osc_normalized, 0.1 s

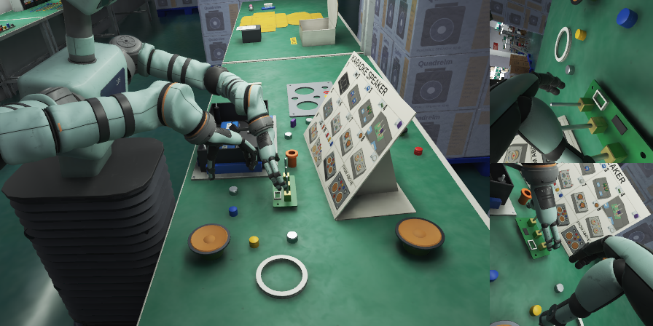R 466 -295 183, 0 0 -100, 90 43 0, 72, tips 12 -3 105, 17 81 105, 4 81 106. L 567 -157 68, 42 2 -91, -4 100 0, 81, tips 13 23 96, 18 -102 96, 3 -103 97. Base. Camera 563 -934 612, -9 83 -54, 99 4 -9

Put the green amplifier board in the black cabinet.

[0.000, 0.000, 0.000, 0.000, 0.000, 0.000, -0.79, 0.000, 0.000, 0.000, 0.000, 0.000, 0.000, 0.000, 0.000, 0.000, 0.026, -0.003, -0.062, -0.004, -0.004, -0.007, -1.00, 0.000, 0.000, 0.000, 0.000, 0.000, 0.000, 0.000, 0.000, 0.000, 0.000, 0.000, 0.000]
